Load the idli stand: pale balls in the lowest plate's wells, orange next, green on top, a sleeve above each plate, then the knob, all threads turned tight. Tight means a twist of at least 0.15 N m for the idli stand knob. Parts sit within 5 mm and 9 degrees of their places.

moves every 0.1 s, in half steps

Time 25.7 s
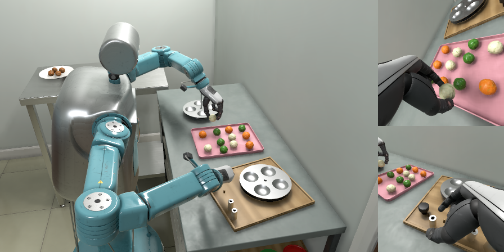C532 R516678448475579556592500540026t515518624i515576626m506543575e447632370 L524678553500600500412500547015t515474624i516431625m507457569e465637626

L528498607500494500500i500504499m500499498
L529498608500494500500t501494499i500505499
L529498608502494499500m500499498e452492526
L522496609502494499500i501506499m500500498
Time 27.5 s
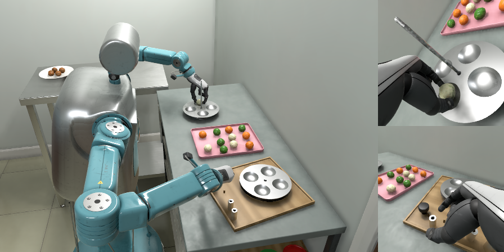C532 R516678448475579556592500540026t515518624i515576626m506543575e447632370 L511687603500600500407500536015t515474624i516432625m507456565e422636640

L500496500t500501500i500501500
L500494500i500499500
L500490500t500501500i500498500
L500478500t500502500i500497500
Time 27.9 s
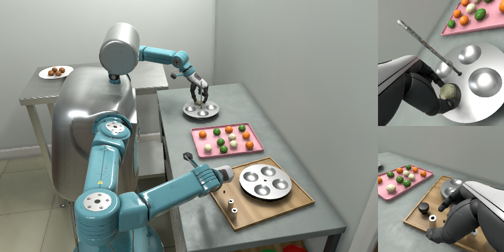C532 R516678448475579556592500540026t515518624i515576626m506543575e447632370 L511686603500600500407500536017t515475624i515431625m507456565e422636640

L506464498t500505500i500496500m500500501
L530454489t500509500i500492500m500501505
L558452476503500500500m500500506
L581474460504500499500t500505500m500500506e595496487
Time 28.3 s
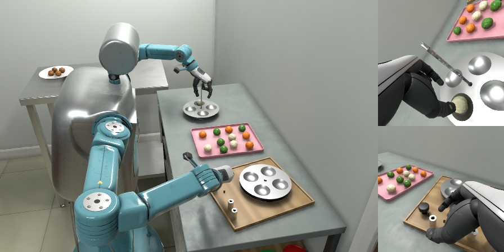C532 R516677448475579556592500540026t515518624i515576626m506543575e447632370 L515678602500600500407500536026t515482624i515424625m507457568e429636640

L592498445506500498500m500500504
L580510424507500496500m500500503
L561512404507500496500
L540508390507500496500
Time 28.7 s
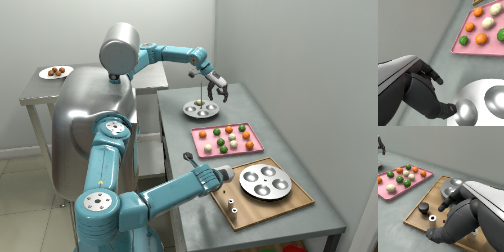C532 R516678448475579556592500540026t515518624i515576626m506543575e447632370 L533677586502600505407499536031t515485624i515421625m507456574e451636634

L525508385507500496500
L515506382506500495500e579498451
L509506382506500495500e578494444
L509504382506500498500
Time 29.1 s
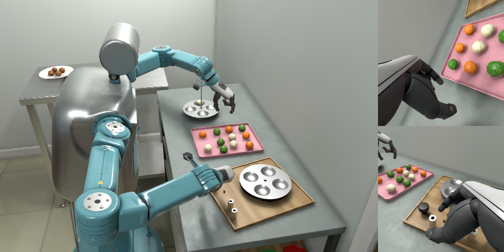C532 R516678448475579556592500540026t515518624i515576626m506543575e447632370 L537679562504599511407500536031t515485624i515421625m507456574e468636624

L509506382506500498500
L509506384506500498500
L507506391505500496500
L506504415503500497500e545494432
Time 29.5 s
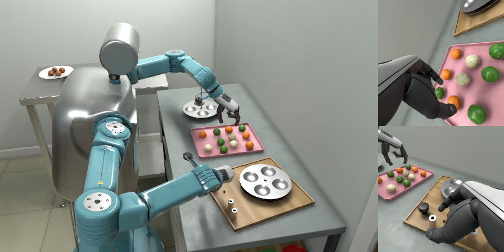C532 R516678448475579556592500540026t515518624i515576626m506543575e447632370 L539680538505599515407500536031t515485624i515421625m507456574e484637607

L504502445
L503500475502500499500
L501502492
hold
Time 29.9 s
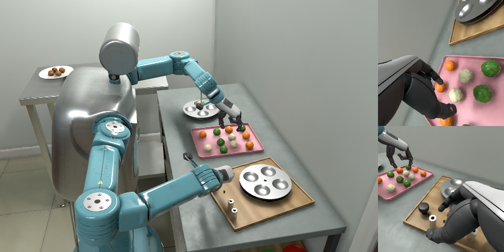C532 R516678448475579556592500540026t515518624i515576626m506543575e447632370 L540680530506598516407500536031t515485624i515421625m507456574e488636600

hold
L509510498t500497500i500503500
L516522497t500495500i500505500
L517534499500502500500t500495500
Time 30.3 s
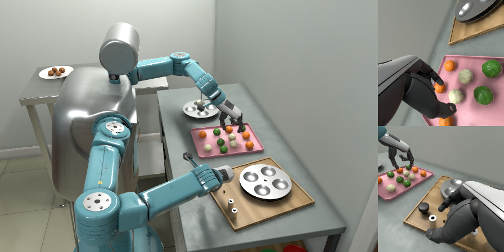C532 R516678448475579556592500540026t515518624i515576626m506543575e447632370 L541682530506598516407500536029t515484624i515423625m507456574e488637599

L513540503t500496500i500505500
L507540505t500496500i500504500
L502534506t500496500i500504500
L501522504t500496500i500504500
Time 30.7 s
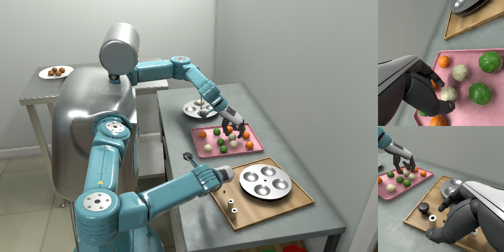C532 R516678448475579556592500540026t515518624i515576626m506543575e447632370 L543690531506598516407500537020t515478624i515429625m507456574e488641599

Lt500496500i500504500
Lt500501500i500504500
Lt500497499i500503499
Lt501493499i501505499m500500497
hold
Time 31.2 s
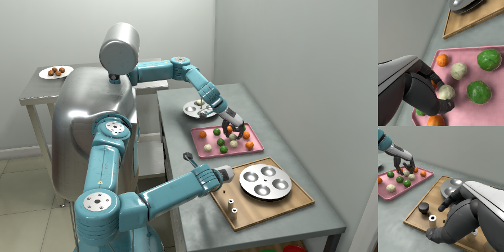C532 R516678448475579556592500540026t515518624i515576626m506543575e447632370 L543691531506598516407500537017t515476624i515432625m507456573e488642599

Lt501493499i501505499m500500497
L500498500i500506499m500500497
L500484500m500500497
L498464504m500500497
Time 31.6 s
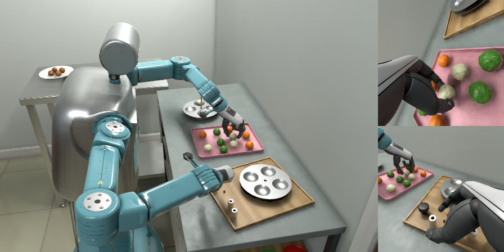C532 R516678448475579556592500540026t515518624i515576626m506543575e447632370 L543690531506598516407500537016t515475624i515432625m507456569e488642599

L485444520500506500500
L467434542500514500500t500494499m500500497e470460552
L449450567500524500500e446470580
L436476583500530500500e425488598
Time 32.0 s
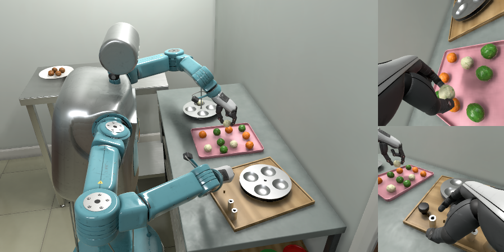C532 R516678448475579556592500540026t515518624i515576626m506543575e447632370 L536678541509598515412501548016t515475624i515432625m507456565e482635610

L430492591498532501500e409500597
L429496594500532503500e397500592
L429496594501532502500
L428496592501532502500
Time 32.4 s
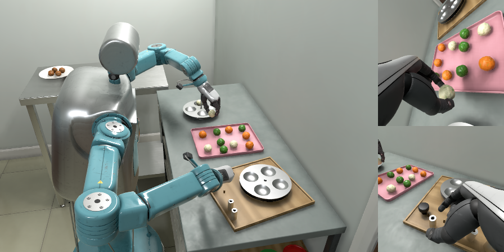C532 R516677448475579556592500540026t515518624i515576626m506543575e447632370 L521677560512598513425500567016t515475624i515432625m507456565e460635629

L429496594500532503500
L429496594498532501500
L429498594500534500500
L431504590501532502500
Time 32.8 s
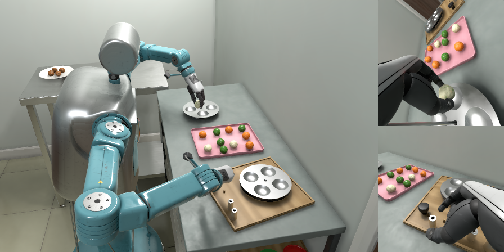C532 R516678448475579556592500540026t515518624i515576626m506543575e447632370 L506676580515598510443501582016t515475624i515432625m507456565e434635639

L446528573500524503500
L464550550500516503500
L482552528501510502500
L493540511
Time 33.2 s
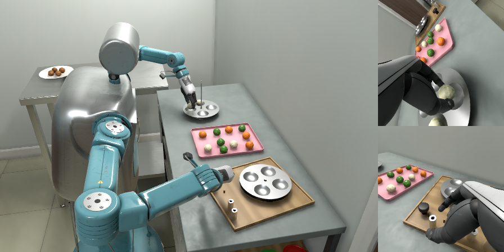C532 R516678448475579556592500540026t515518624i515576626m506543575e447632370 L500684588515598508452500588016t515475624i515432625m507456565e420635640

L498522501
hold
hold
hold
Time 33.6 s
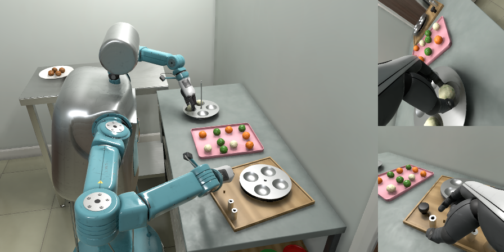C532 R516678448475579556592500540026t515518624i515576626m506543575e447632370 L499687589515598509452500588016t515475624i515432625m507456565e420636640

hold
hold
Lt499495499i501505499
L500498500t500498500i501502500
L500494500t500501500i500499500
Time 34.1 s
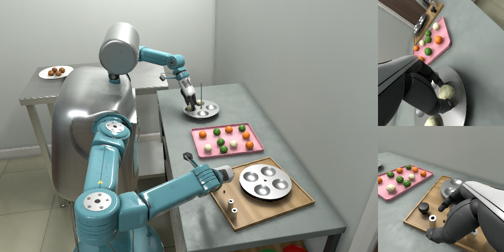C532 R516678448475579556592500540026t515518624i515576626m506543575e447632370 L499687589515598509452500588016t515475625i515432626m507456565e420636640

L500490500i500499500
L500480500t501502500i500498500
L502468496t501502500i500498500
L505454478498498501500t500506500i500494500m500500503
